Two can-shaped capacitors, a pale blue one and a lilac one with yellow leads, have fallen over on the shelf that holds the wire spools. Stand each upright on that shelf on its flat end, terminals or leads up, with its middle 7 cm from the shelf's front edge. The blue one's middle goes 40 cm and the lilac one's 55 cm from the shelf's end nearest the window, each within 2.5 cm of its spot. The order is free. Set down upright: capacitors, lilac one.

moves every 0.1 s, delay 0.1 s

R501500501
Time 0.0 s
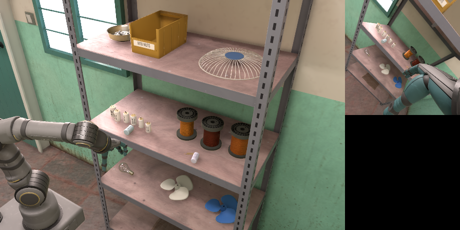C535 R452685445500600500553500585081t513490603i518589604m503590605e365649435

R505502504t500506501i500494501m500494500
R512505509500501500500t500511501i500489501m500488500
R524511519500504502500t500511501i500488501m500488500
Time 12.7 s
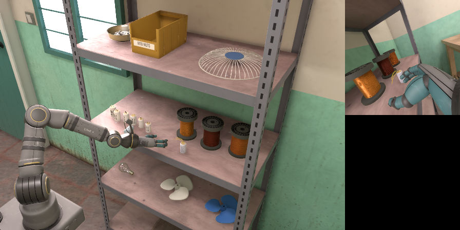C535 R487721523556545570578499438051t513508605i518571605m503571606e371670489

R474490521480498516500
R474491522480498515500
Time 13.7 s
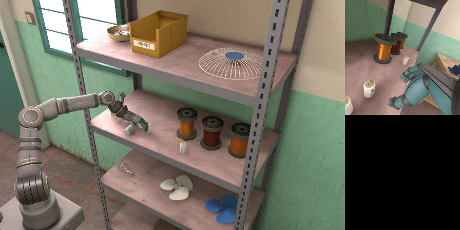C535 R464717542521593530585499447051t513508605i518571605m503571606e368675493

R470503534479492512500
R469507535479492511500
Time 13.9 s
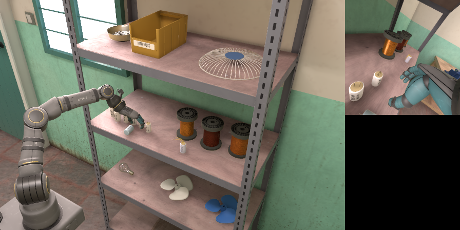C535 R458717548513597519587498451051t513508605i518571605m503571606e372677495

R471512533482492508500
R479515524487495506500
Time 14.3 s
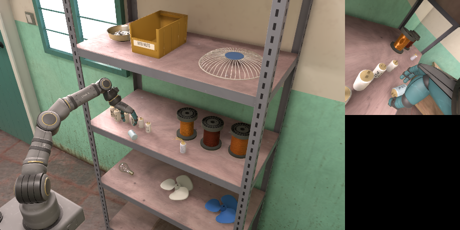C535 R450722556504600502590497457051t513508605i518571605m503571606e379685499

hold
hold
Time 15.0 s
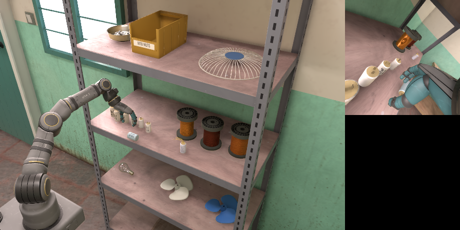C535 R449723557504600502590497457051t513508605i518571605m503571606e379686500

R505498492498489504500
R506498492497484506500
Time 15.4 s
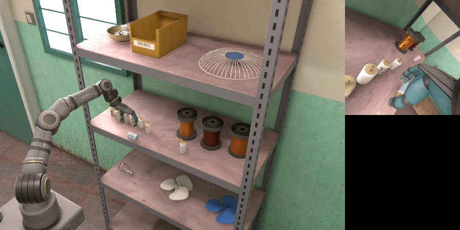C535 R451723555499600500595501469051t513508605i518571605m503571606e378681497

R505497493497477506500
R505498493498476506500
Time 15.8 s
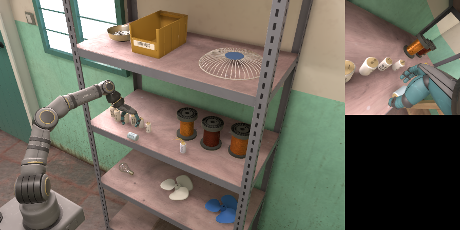C535 R452722552492600495600508496051t513508605i518571605m503571606e378675493

R503498494500476504500
R503499494500476503500
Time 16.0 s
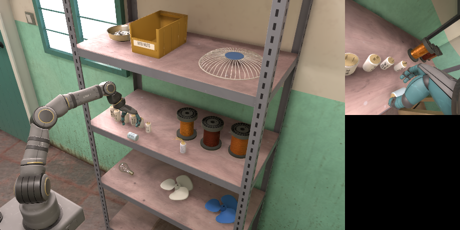C535 R452722551490599493599510510051t513508605i518571605m503571606e378672491

R502499493501476502500
R502499494501476501500e502483484
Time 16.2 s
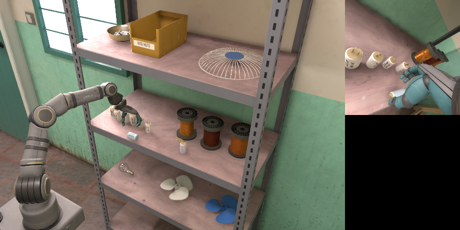C535 R453722550490599492596512523051t513508605i518571605m503571606e379668488

R502498493502476500500e503483483
R502499493502476500500
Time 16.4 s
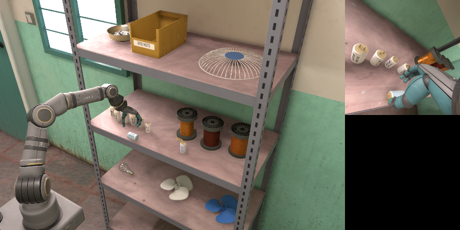C535 R453721549490599491592512537051t513508605i518571605m503571606e379665485

R502499493502476499500
R501500493502476498500
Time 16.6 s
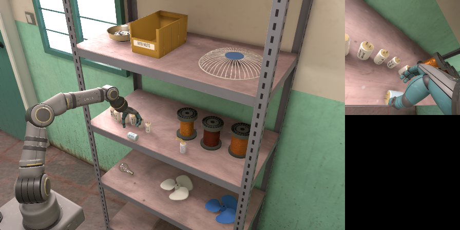C535 R453721548492599491586512549051t513508605i518571605m503571606e380663482

R501500493502476497500
R500500493502477496500
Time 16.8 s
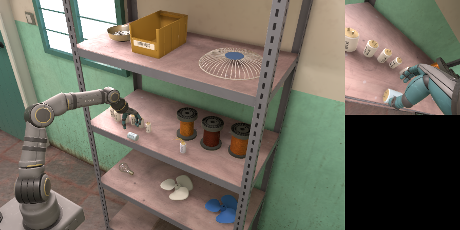C535 R453721547495599491579510561051t513508605i518571605m503571606e381660478

R500501493501477495500
R500502493501477495500
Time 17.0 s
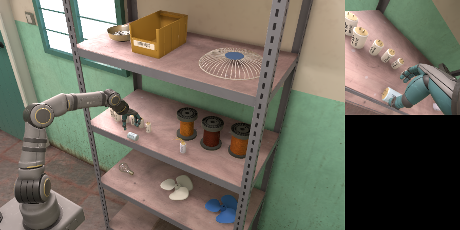C535 R453721546498600492570507571051t513508605i518571605m503571606e383658475

R500503493501481496500
R500504494501486497500
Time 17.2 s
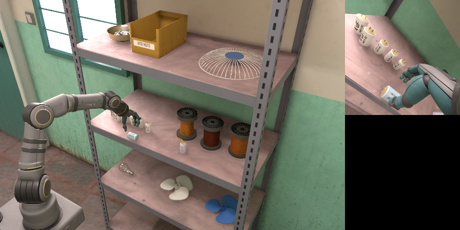C535 R453722545502600492560505580051t513508605i518571605m503571606e384656472

R500504496501492498500
R500502498500496499500
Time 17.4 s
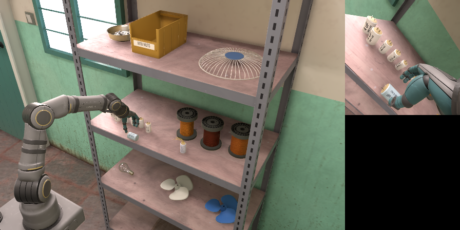C535 R453723544505600493553503584051t513508605i518571605m503571606e385656470

hold
hold
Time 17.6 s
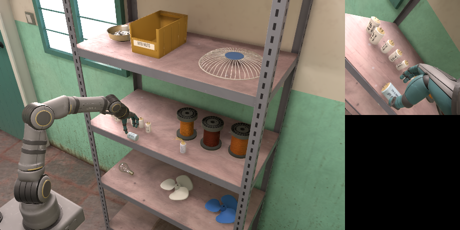C535 R453723543506600493552503586051t513508605i518571605m503571606e385656470

hold
R501507500t500499500i500501500m500501500
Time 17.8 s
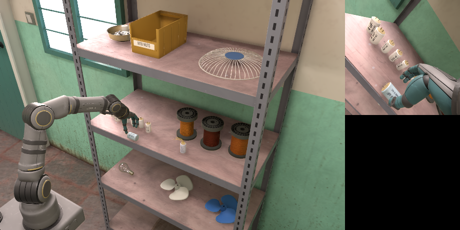C535 R453723543506600493552503586051t513508605i518571605m503571606e385656470

R501514501
R501523500
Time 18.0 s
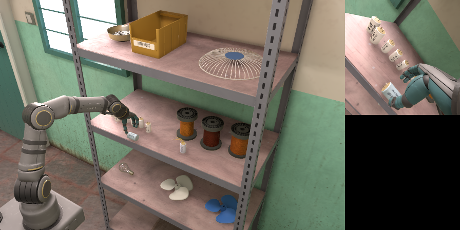C535 R453725544506600493552503586052t513507605i518571605m503571606e385656471

R500527500
R501524499
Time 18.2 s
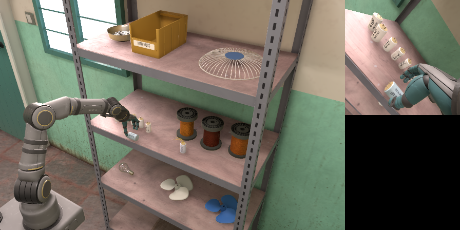C535 R454729544505600493552503586052t513507605i518572605m503572606e386657472

R500517499
R501508499
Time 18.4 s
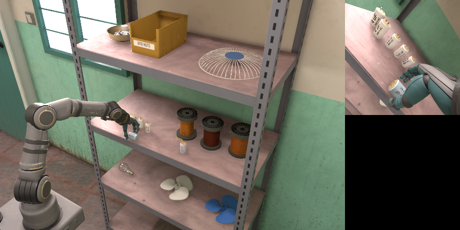C535 R453733544505600493552503586052t513507605i518572605m503572606e387657473

hold
hold
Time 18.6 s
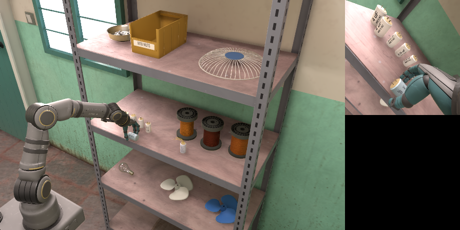C535 R454733543506600493552503586052t513507605i518572605m503572606e387657473

hold
R500501500t500505500i500495500m500494500
Rt500510500i500489500m500488500
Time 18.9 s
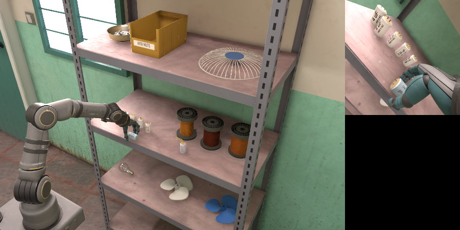C535 R454733543506600493552503586051t513507605i518571605m503571606e387657473

Rt500511500i500488500m500488500
R501501500t500511500i500488500m500489500
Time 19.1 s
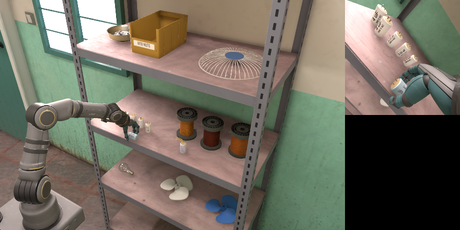C535 R453734543505600493552503586036t513514605i518563606m503562606e387657473

Rt500509500i500494500
R501500500t499500500i500498500m500499500
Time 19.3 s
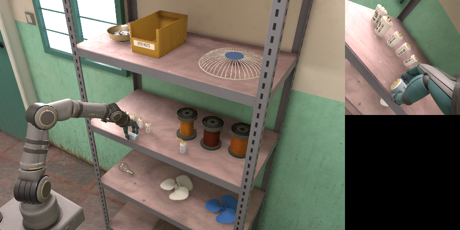C535 R454734543505600493552503586029t513518605i518559606m503558606e387657473

Rt500507498i499495498m500498498
Rt501514496i499490497m500495497
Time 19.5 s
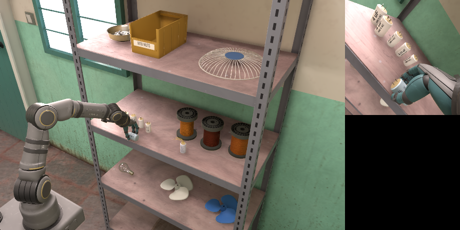C535 R454734543505600493552503586029t513517605i518558606m503559606e387657473

R501498500t502520494i499488496m501493497
R502494500501501500500
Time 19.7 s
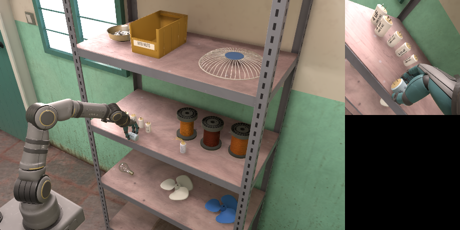C535 R454734543505600493552503586026t513519604i518557605m503558605e387657473

R505490498503502503500t501520494i500487496m501492498
R509486497507504509500m500492498
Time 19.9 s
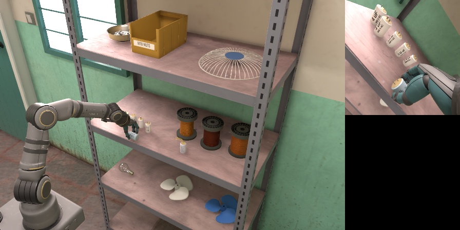C535 R454732544505600494552503585025t513520604i518557605m504558605e387657472

R513485495511505513500t501519495
R516487495514507516500
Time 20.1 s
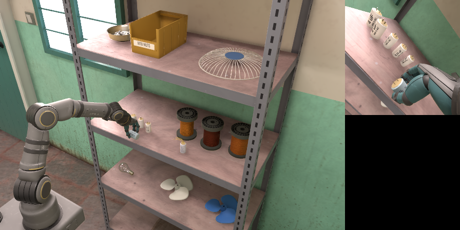C535 R456730543498600499555502584025t513520604i518557605m504558605e389657471

R516490495516507517500
R516492496516507517500
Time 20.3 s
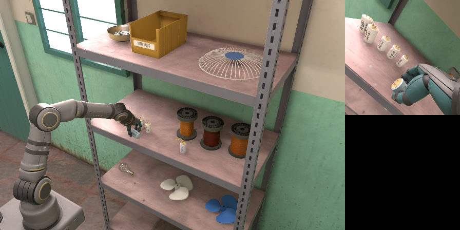C535 R458728542489599508558500581025t513519604i518557605m503558605e392657469

R516494496516507516500
R516495495516507516500
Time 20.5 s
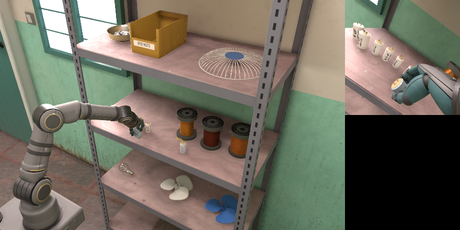C535 R460727542480596518561498579025t513519604i518557605m503558605e396657468

R516496495516508516500
R515497495516508516500
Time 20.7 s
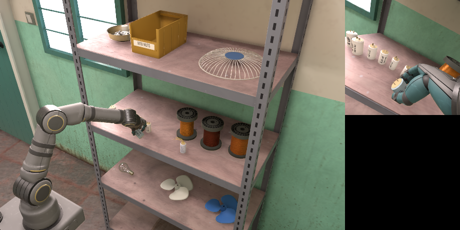C535 R462726542472592528565497576025t513519604i518557605m503558605e399658467

R515497496516508516500
R515498495516508516500
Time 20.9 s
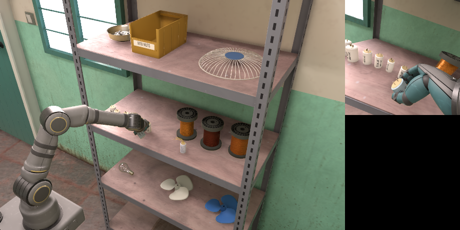C535 R465725541465586537569496573025t513519604i518557605m503558605e402659467

R515499495516508516500
R515499495517508515500e516509501
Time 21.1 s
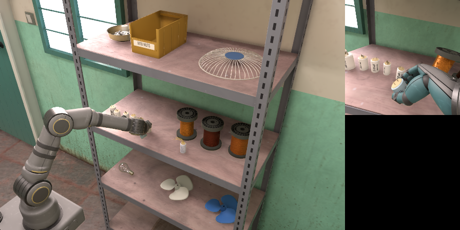C535 R467725541460579547572496569025t513519604i518557605m503558605e405660466

R515500496517508515500e516510501
R515500496517508514500
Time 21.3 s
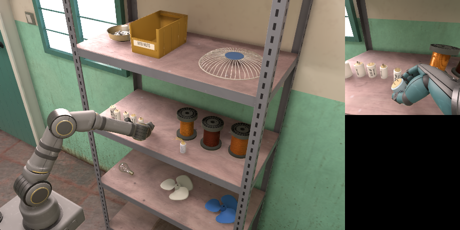C535 R469725540456570556576496565025t513519604i518557605m503558605e407661467

R516501496517508514500
R515502496517507514500
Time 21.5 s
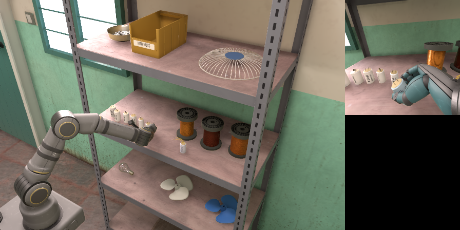C535 R472724540453560565579496561025t513519604i518557605m503558605e410663466

R515502496518507514500
R515502497518507514500
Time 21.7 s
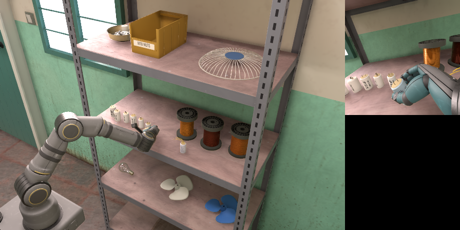C535 R474724540451550572582497558025t513519604i518557605m503558605e413665466

R516503497518508514500
R516504497518508514500
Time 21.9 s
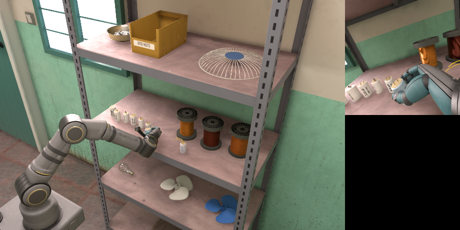C535 R477724539451538579584497554025t513519604i518557605m503558605e416668466

R516506497518507514500
R517509497518507513500
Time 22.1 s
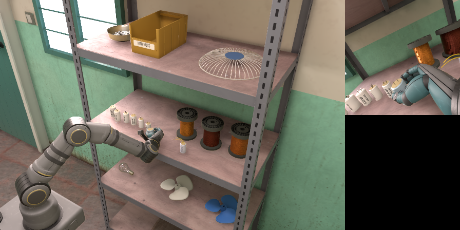C535 R479725539452525584587499550025t513519604i518556605m503557605e419670465

R515510497515505510500t502520494i499488497
R511510498510504506500
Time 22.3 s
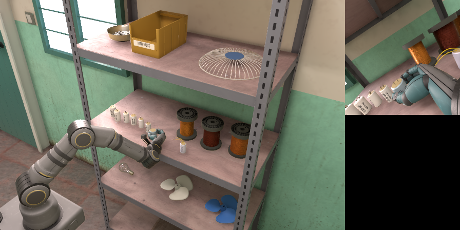C535 R482726538454513588589500547025t513519604i518556605m503557605e423674465

R506507499505502503500
hold
